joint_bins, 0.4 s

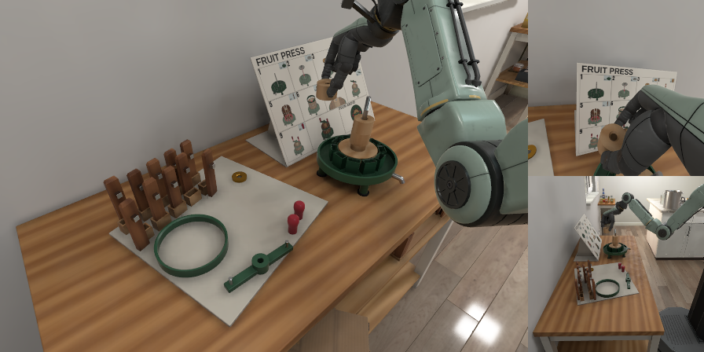R joints 37 28 99 15 -89 11, 650 -318 259, 20 25 -95, 79 -61 1, 27, tips 19 24 148, 19 86 150, 8 54 76, -13 52 67. Torso joints 696. Base. Camera 231 245 518, 60 -51 -61, -66 -75 -1

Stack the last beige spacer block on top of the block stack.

159 130 135 145 115 115 27 128 128 128 128 128 128 128 128 128 128 128 128 128 128 128 128
